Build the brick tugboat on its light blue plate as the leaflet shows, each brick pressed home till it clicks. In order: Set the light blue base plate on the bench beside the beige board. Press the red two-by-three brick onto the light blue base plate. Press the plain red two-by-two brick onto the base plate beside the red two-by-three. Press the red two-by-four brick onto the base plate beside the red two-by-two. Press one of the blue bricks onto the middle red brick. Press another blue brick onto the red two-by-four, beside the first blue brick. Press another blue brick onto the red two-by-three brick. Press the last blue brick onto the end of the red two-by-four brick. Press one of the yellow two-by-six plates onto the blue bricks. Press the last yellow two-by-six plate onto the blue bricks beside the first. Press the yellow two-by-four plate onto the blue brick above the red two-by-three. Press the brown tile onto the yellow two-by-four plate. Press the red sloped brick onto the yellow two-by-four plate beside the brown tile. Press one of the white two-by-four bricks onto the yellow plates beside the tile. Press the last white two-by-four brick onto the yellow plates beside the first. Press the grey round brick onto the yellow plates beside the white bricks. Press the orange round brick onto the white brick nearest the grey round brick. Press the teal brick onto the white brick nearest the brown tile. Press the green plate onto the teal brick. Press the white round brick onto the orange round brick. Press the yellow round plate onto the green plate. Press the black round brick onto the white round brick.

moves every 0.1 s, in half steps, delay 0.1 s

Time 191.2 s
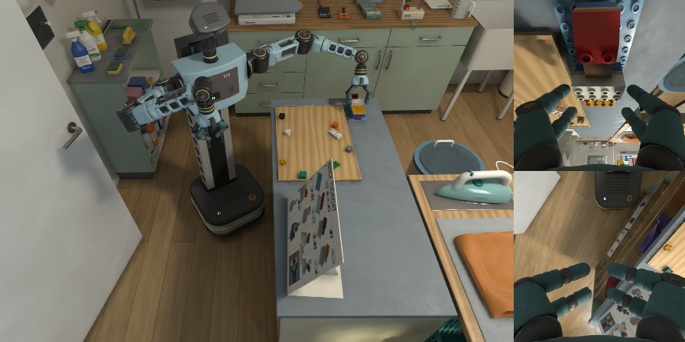C549 R447723495500600500586500551019t519482609i519517609m481517609r481483609e376698497 L621775615499586450600500498075t519545631i519453631m481458631r481542631e548716662

L486452486503508501500e501502502
L468442461507520502500e501502497
L444456427513538499500
L421480396518552497500
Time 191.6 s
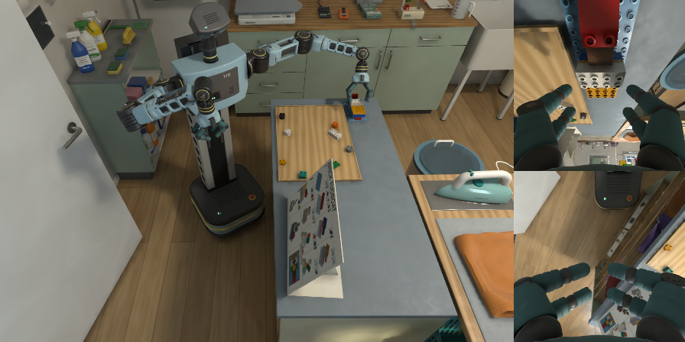C549 R447723495500600500586500551019t519482609i519517609m481517609r481483609e376698497 L618768612496587451600501492073t519544631i519455631m481456631r481544631e548716662

L407504375521564494500
L396520364522570491500
L393526363522572489500
L392530364521572488500
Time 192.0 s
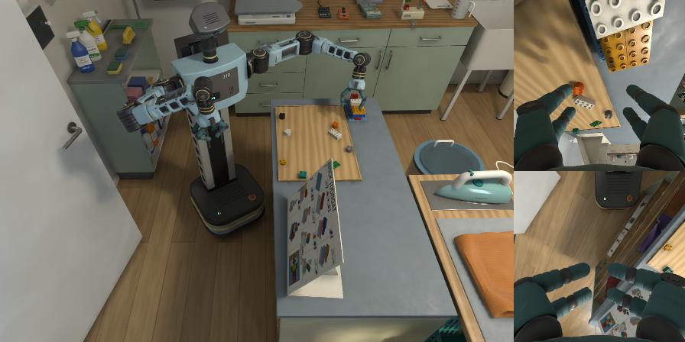C549 R447723495500600500586500551019t519482609i519517609m481517609r481483609e376698497 L604769593485593466591500459073t519544631i519455631m481456631r481544631e551716657

L395530373519568488500
L405532387515562488500
L424532409511550489500
L446534437505534492500
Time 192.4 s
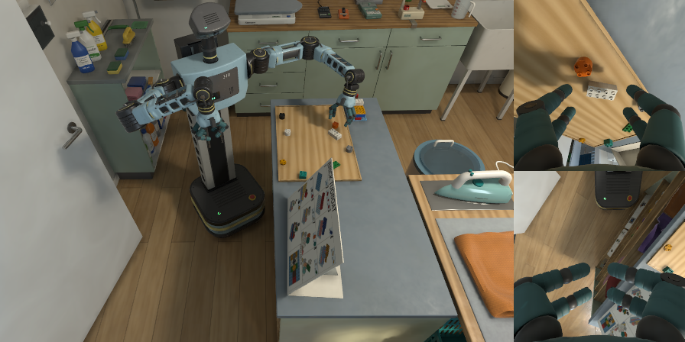C549 R447723495500600500586500551019t519482609i519517609m481517609r481483609e376698497 L588774573482597483570500428073t519544631i519455631m481456631r481544631e557718646

L467528465502520495500
L483518483
hold
hold
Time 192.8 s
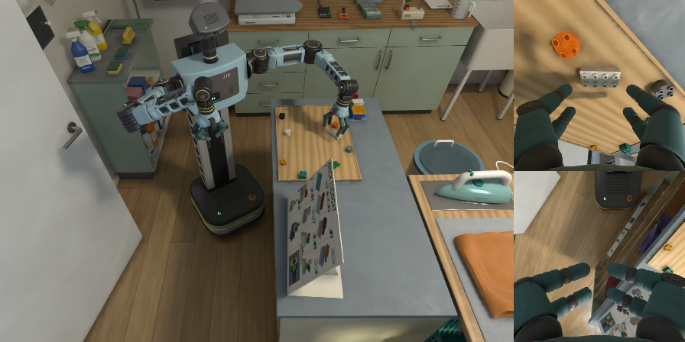C549 R447723495500600500586500551019t519482609i519517609m481517609r481483609e376698497 L583779567483598487561500421073t519544631i519455631m481456631r481544631e558719643

L498500501500500500500
hold
hold
L499514503502500499500
L499530503
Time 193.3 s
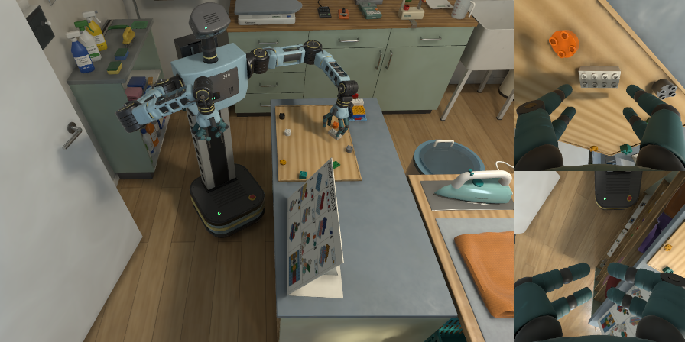C549 R447723495500600500586500551019t519482609i519517609m481517609r481483609e376698497 L582779567483598487561500420073t519544631i519455631m481456631r481544631e558719643

L499540503e505500492
L498538501
L498526501
hold
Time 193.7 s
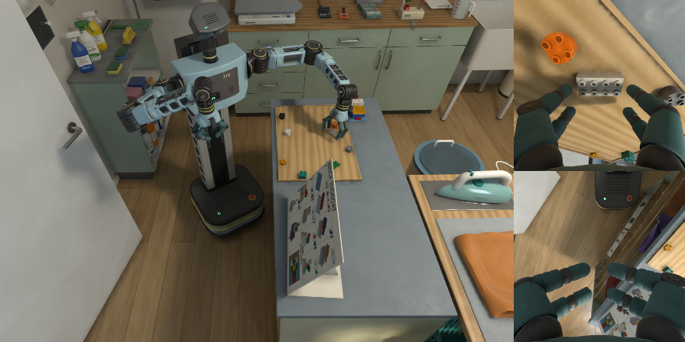C549 R447723495500600500586500551019t519482609i519517609m481517609r481483609e376698497 L583785567483598488561501420073t519544631i519455631m481456631r481544631e558719641

L498504501499500498500
hold
hold
hold
Lt500488500i500512500m500512500r500487500
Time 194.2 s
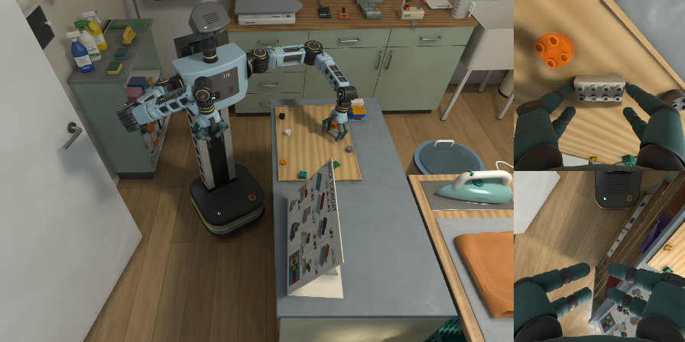C549 R447723495500600500586500551019t519482609i519517609m481517609r481483609e376698497 L583787567483598487560500420073t519544631i519455631m481456631r481544631e558719642

hold
Lt500488500i500512500m500512500r500488500
Lt500501500i500499500m500512500r500489500
Lt500491499i500515498m500512498r500488498
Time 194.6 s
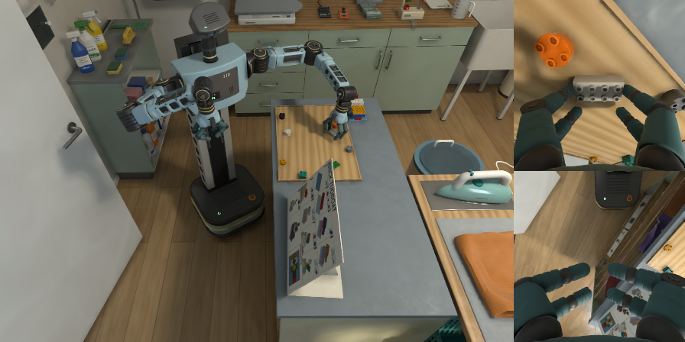C549 R447723495500600500586500551019t519482609i519517609m481517609r481483609e376698497 L583787567483598487561500420060t519537631i519460631m481469631r481531631e558719642

Lt500481496i500531493m500524493r500475493
Lt500472492i500543486m500532486r500467486
Lm500526488r500474488
L496486501t500469491i500546484m500518491r500482491
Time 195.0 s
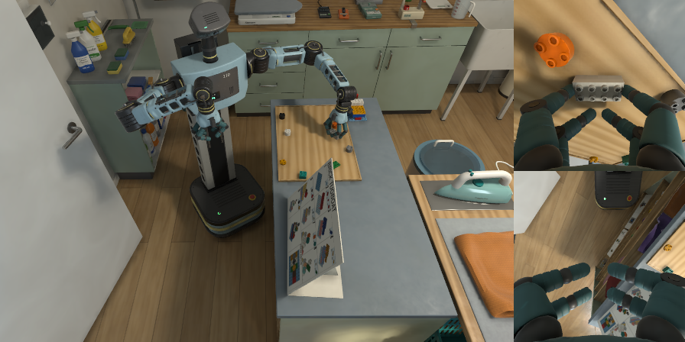C549 R447723495500600500586500551019t519482609i519517609m481517609r481483609e376698497 L583787567483598487561500420057t519535630i519462631m481494624r481505623e558719642

L496464501i500546483m500511495r500490495
L510440513500492500500
L532418537500476500500
L563416568500454500500
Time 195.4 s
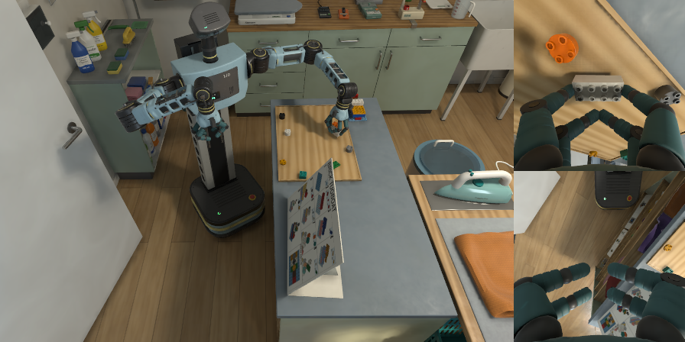C549 R447723495500600500586500551019t519482609i519517609m481517609r481483609e376698497 L584781568484598487562500422057t519534630i519462631m481494624r481505624e558719643

L590428600500434500500
L612444622500420500500
L622454633500412500500
L622462633502412499500
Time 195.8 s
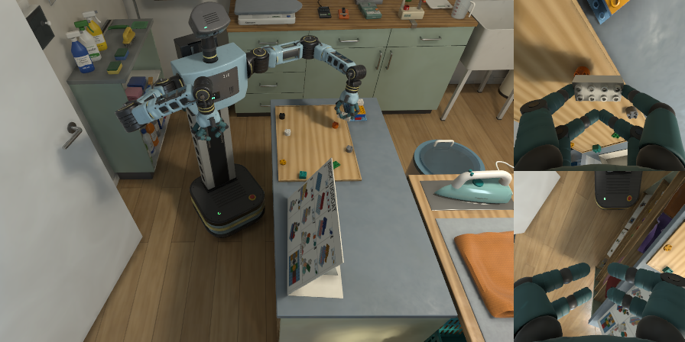C549 R447723495500600500586500551019t519482609i519517609m481517609r481483609e376698497 L599769583489598482586500449057t519534630i519462631m481494624r481505624e555716650

L614468628502416499500
L593482608502430499500
L567500579501450497500
L542510548501468497500
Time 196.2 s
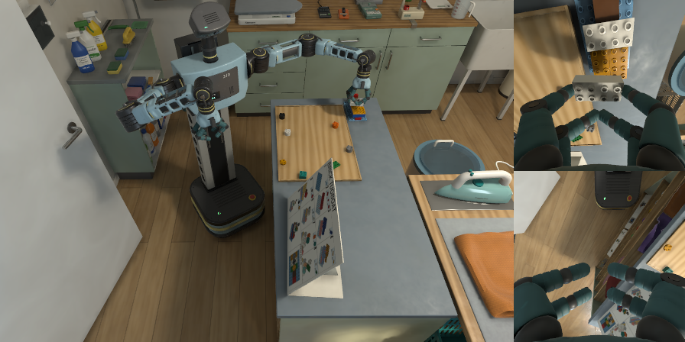C549 R447723495500600500586500551019t519482609i519517609m481517609r481483609e376698497 L618765603498598479600501493057t519534630i519462631m481494624r481505624e553715654

L520510524
hold
hold
hold
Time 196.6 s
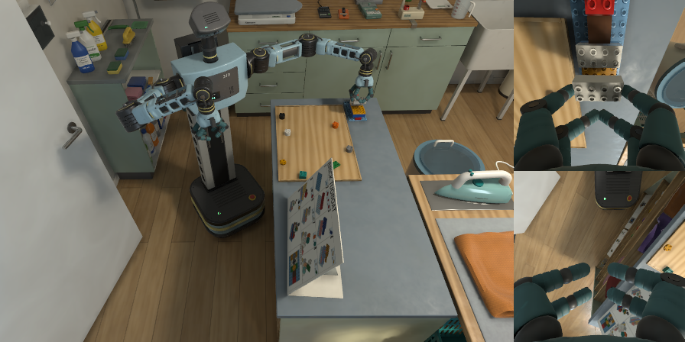C549 R447723495500600500586500551019t519482609i519517609m481517609r481483609e376698497 L621767606500598479600500500057t519534630i519462631m481494624r481505624e553716654

hold
L498514501
L501528502500502500500
L501540502
L499540503
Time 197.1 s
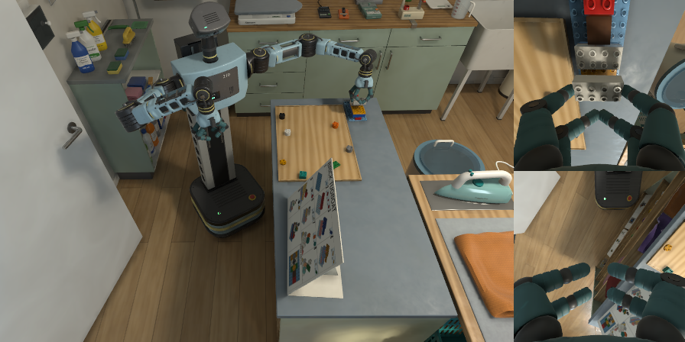C549 R447723495500600500586500551019t519482609i519517609m481517609r481483609e376698497 L621770606500598479600500500057t519534630i519462631m481494624r481505624e553716653

L498528505
L496514506
L496508506
L497508503
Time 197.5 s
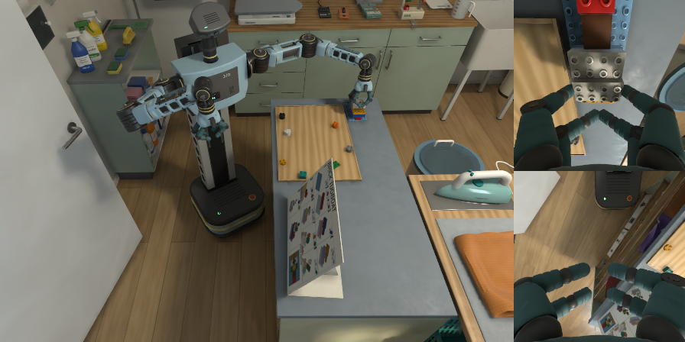C549 R447723495500600500586500551019t519482609i519517609m481517609r481483609e376698497 L622774607500598479600500500057t519534630i519462631m481494624r481505624e553716653

L497514503
L498518501
L498526501
L498532501
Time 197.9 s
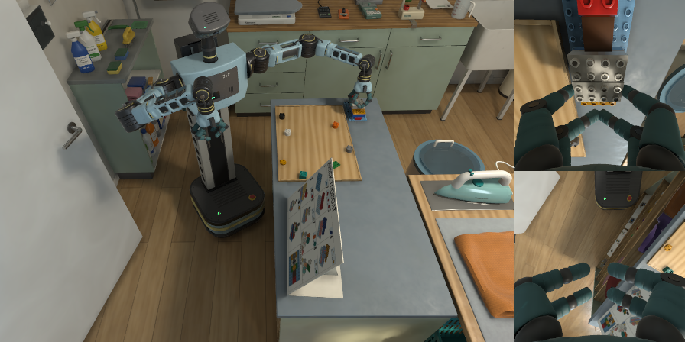C549 R446723495500600500586500551019t519482609i519517609m481517609r481483609e376698497 L621775607500598479600500500056t519534630i519462631m481494624r481505624e553716653

L499532503
L499526503499500503500
L501518502
L501510502
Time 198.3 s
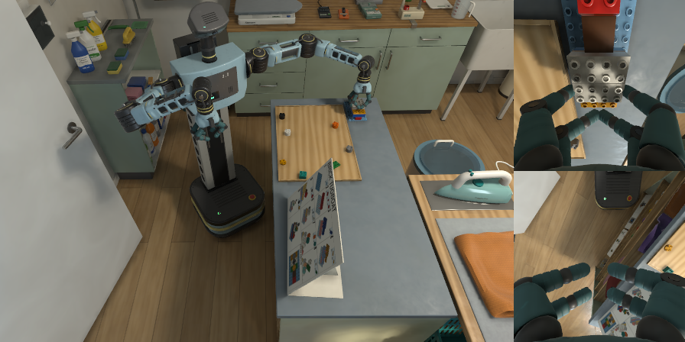C549 R446723495500600500586500551019t519482609i519517609m481517609r481483609e376698497 L621777607501598480600499500056t519535630i519463631m481494624r481505624e554716653

L501504502
L501500502
L499498503
hold
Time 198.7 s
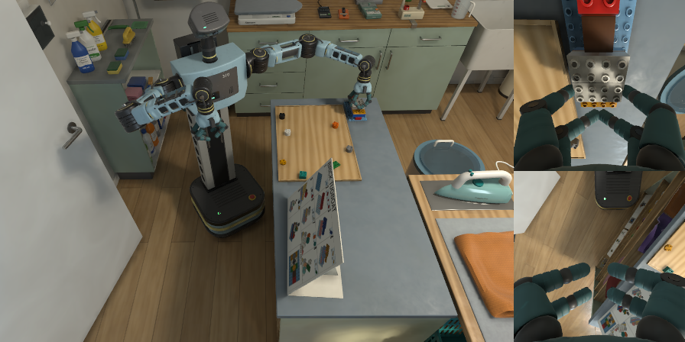C549 R446723495500600500586500551019t519482609i519517609m481517609r481483609e376698497 L621776607500598480600500500057t519535630i519462631m481494624r481505624e554716653

hold
hold
Lt500476495i500536491m500508496r500492496
L498500501t500492499i500513499m500503499r500497499
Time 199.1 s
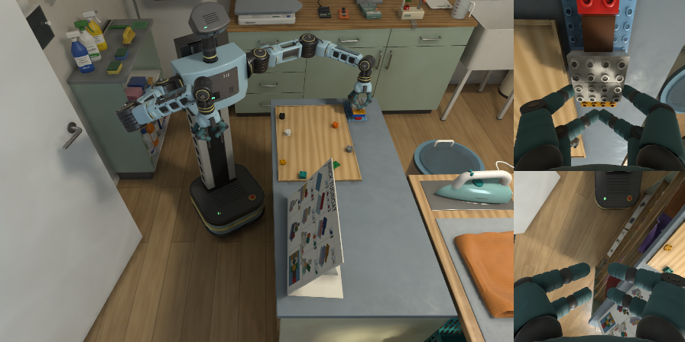C549 R447723495500600500586500551019t519482609i519517609m481517609r481483609e376698497 L621776607500598479600500500058t519535630i519461631m481494625r481506624e553716653

Lt500501500i500499500m500499500r500501500
Lt500503500i500497500m500497500r500503500
Lt500505500i500496500m500495500r500505500
Lt500514500i500487499m500472505r500528505
Lt500512500i500488500m500469506r500531506
Lt500504500i500494500m500472505r500528505
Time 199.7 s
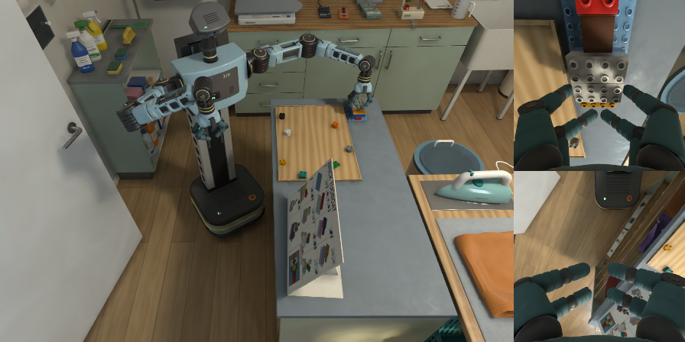C549 R447723495500600500586500551019t519482609i519517609m481517609r481483609e376698497 L622776607499598479600501500075t519545631i519453631m481481628r481519627e553716653

Lt500497500i500503500m500483502r500517502
Lt500495501i500508500r500509501
L496496501m500495500
L496480501r500503500
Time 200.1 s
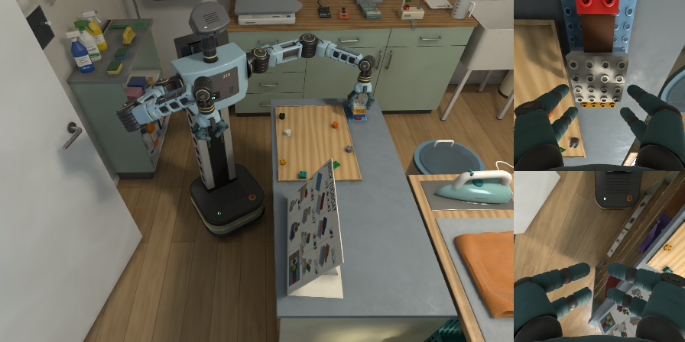C549 R447723495500600500586500551019t519482609i519517609m481517609r481483609e376698497 L621776607499598479600501500076t519545631i519452631m481459631r481541631e553716653

L496462501
L498450501r500501500
L497450499
L498464501
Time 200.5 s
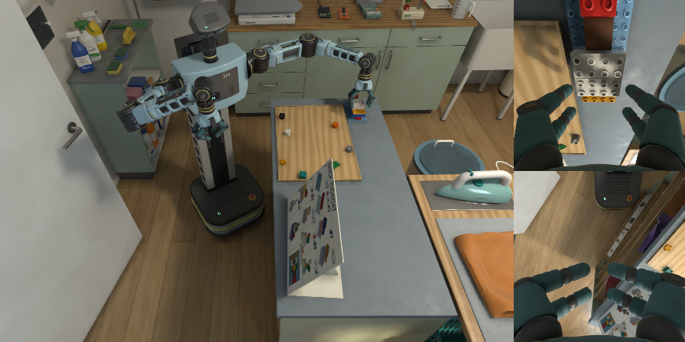C549 R447723495500600500586500551019t519482609i519517609m481517609r481483609e376698497 L621772607499598479600501500071t519543631i519456631m481457631r481543631e553716654

hold
hold
hold
hold
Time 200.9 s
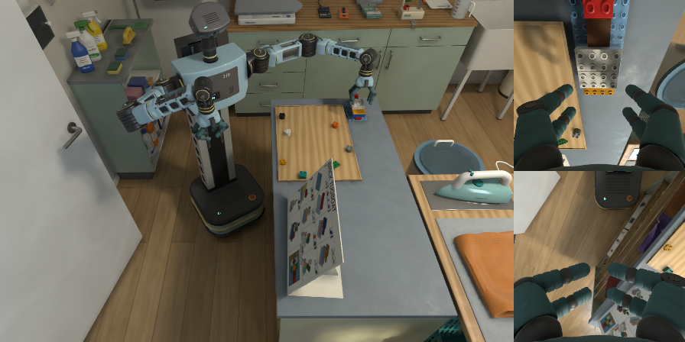C549 R447723495500600500586500551019t519482609i519517609m481517609r481483609e376698497 L622768607499598479600501500071t519543631i519456631m481457631r481543631e553716654

Lt500501500i500499500m500498500r500501500
Lt500507501i500494501m500493501r500507501
Lt500515501i500485501m500485501r500515501
Lt500518500i500480500m500481500r500520500
Lt500515499i500483499m500483499r500517499
Lt500509499
